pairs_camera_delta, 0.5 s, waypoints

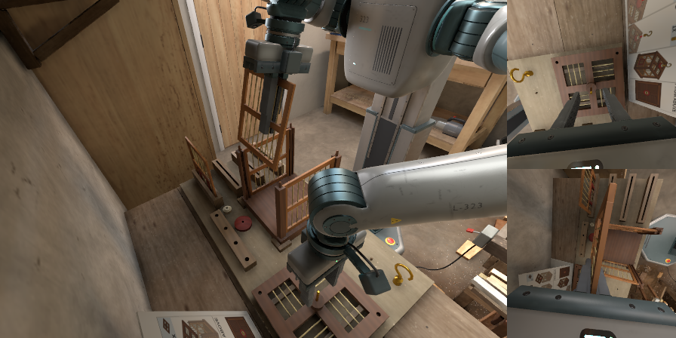R 30 -92 525, -13 84 53, 83 -20 52, 5. L 131 239 476, 9 76 65, -83 41 -37, 56. Base. Camera 623, -9 -75 -65

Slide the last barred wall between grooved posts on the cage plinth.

R: position x=+6 y=+17 z=-3 rotation rx=-0.7 ry=-0.3 rz=+0.5 grip=-5 | L: position x=+0 y=-1 z=+0 | base forward=+0 left=+0 turn_left=+0.0
